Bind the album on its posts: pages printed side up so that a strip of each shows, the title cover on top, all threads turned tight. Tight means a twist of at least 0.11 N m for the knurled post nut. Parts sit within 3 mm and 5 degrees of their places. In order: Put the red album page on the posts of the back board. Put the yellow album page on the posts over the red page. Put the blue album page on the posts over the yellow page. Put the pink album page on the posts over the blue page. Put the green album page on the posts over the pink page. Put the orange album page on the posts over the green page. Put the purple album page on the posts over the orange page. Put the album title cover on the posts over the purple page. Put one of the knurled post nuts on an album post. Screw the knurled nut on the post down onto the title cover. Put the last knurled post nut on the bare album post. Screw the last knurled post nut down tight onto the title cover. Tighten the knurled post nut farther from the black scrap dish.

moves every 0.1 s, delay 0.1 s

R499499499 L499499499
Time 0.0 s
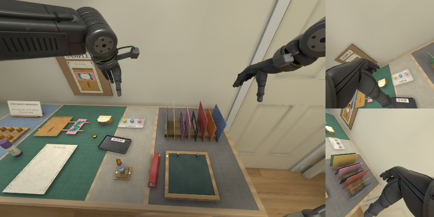C537 R570548345500600500471500596081t513490603i518589604m503590605r489590602l476588586e619520263 L460548354500600500529500404080t513510603i518411604m503410605r489410602l476412586e420501272 E483538

R499498498 L499498499
R499494498e500495501 L499495498e501496501
R500489498e500490501 L500490498e500490501
R500483499e500483501 L500483498e500483501
R500477499e500477501 L499477498e500478501
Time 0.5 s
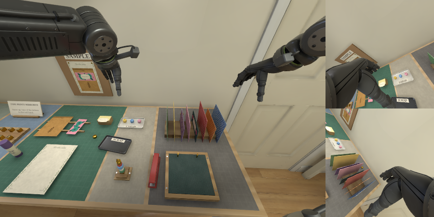C537 R570547345500600499471500596081t513490603i518589604m503590605r489590602l476588586e619520263 L460548354500600500529500404080t513510603i518411604m503410605r489410602l476412586e420501271 E483538

R499471499e499473501 L499471499e501474501
R499465498e499470501 L499466499e501472500
R499465498e499470501 L499465499e502471500
R499467498e499471501 L499467498e501471500
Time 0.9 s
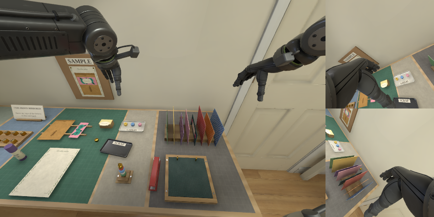C537 R570547345500600500471500596081t513490603i518589604m503590605r489590602l476588586e618520263 L460548354500600500529500404080t513510603i518411604m503410605r489410602l476412586e420501271 E483538

R499469499e500471501 L499469498e501472501
R499471499e500472501 L499471498e500472501
R499471499e500471501 L499471499e500472501
R499470498e500471501 L499471499e501472501
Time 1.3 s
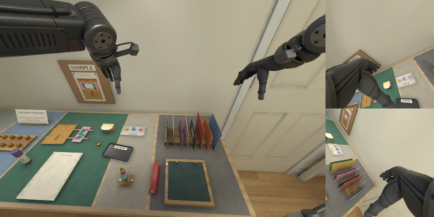C537 R570546345500600500471500596081t513490603i518589604m503590605r489590602l476588586e618520263 L460546354500600500529500404080t513510603i518411604m503410605r489410602l476412586e420501271 E483538

R499471498e500472501 L500471499e501472501
R499471498e500472501 L500472498e501472501
R500471498e500472501 L500471498e500472501
R500471498e500471501 L499471498e500472501
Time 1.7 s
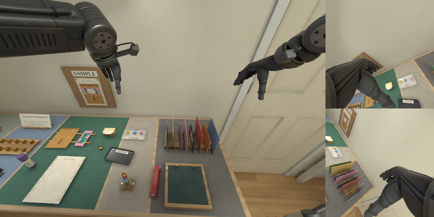C537 R570546345500600499471500596081t513490603i518589604m503590605r489590602l476588586e618520263 L460547354500600500529500404080t513510603i518411604m503410605r489410602l476412586e420501271 E483538

R499470498e500471501 L499470498e500472501
R499471499e500471501 L499471498e500472501
R499470499e500471501 L499471498e501472501
R499470499e500471501 L499471499e501472501
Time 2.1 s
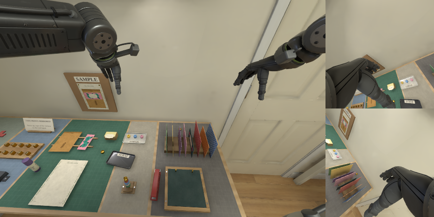C537 R570546345500600499471500596081t513490603i518589604m503590605r489590602l476588586e618520263 L460547354500600500529500404080t513510603i518411604m503410605r489410602l476412586e420501271 E483538

R499470498e500471501 L499471499e501472501
R499471498e500471501 L499471499e501472501
R499471498e500471501 L499471498e501472501
R499471498e500472501 L499471498e500472501
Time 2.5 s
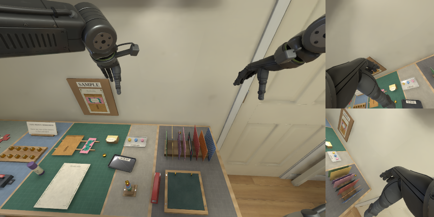C537 R570546345500600499471500596081t513490603i518589604m503590605r489590602l476588586e618520263 L460547354500600500529500404080t513510603i518411604m503410605r489410602l476412586e420501271 E483538

R499471498e500471501 L499471498e500472501
R499470498e500471501 L499470498e501471501
R500471498e500471501 L499471498e501472501
R500474498e501473501 L499474498e500473501
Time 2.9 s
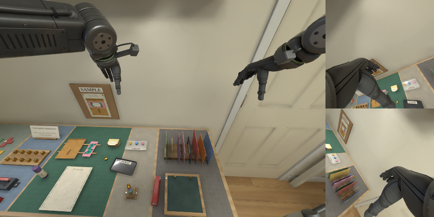C537 R570546345500600499471500596081t513490603i518589604m503590605r489590602l476588586e618520263 L460547354500600500529500404080t513510603i518411604m503410605r489410602l476412586e420501271 E483538

R500479498e501476501 L499480498e500476502
R499486498e501483501 L499486498e500483502
hold
hold
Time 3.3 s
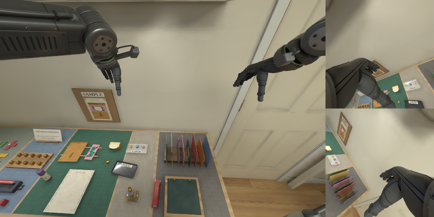C537 R570548345500600500471500596081t513490603i518589604m503590605r489590602l476588586e619520263 L460548354500600500529500404080t513510603i518411604m503410605r489410602l476412586e419501271 E483538

L499498499
hold
hold
hold
B500500498
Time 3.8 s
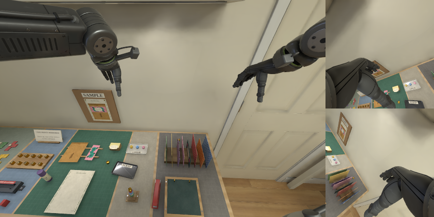C537 R570548345500600499471500596081t513490603i518589604m503590605r489590602l476588586e619521262 L460549354500600500529500404080t513510603i518411604m503410605r489410602l476412586e419502271 E483538

B500498492
B500495482
R501499499 B500492470
B500489459
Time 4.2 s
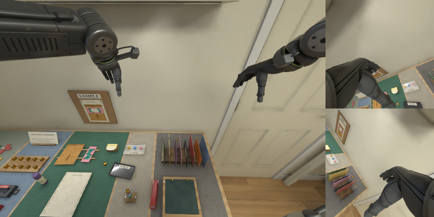C537 R570548345500600500471500596081t513490603i518589604m503590605r489590602l476588586e619521264 L461549354500600500529500404080t513510603i518411604m503410605r489410602l476412586e420502271 E483538

B500486450
B499483442
B499482434
B499480428
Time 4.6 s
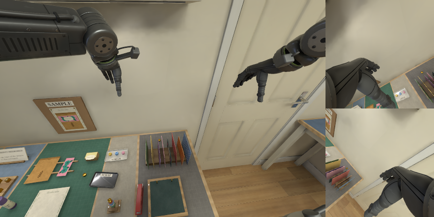C537 R570548345500600499471501596081t513490603i518589604m503590605r489590602l476588586e617521265 L460549354500600500529500404080t513510603i518411604m503410605r489410602l476412586e418501269 E483538

B499479423
B499478420
B499478418
B499478418
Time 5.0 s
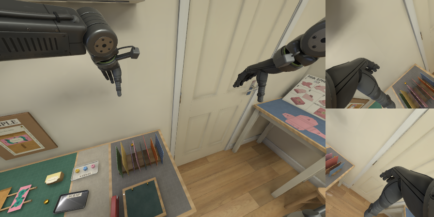C537 R570548345500600499471500596081t513490603i518589604m503590605r489590602l476588586e616521265 L460548354500600500529500404080t513510603i518411604m503410605r489410602l476412586e417501268 E483538

B499478420
B499479424
B499481429
B499483435
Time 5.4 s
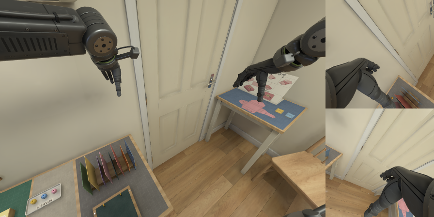C537 R570548345500600499471500596081t513490603i518589604m503590605r489590602l476588586e616521265 L460548354500600500529500404080t513510603i518411604m503410605r489410602l476412586e417501268 E483538

B499484442
B500486451
B500489461
B500493471
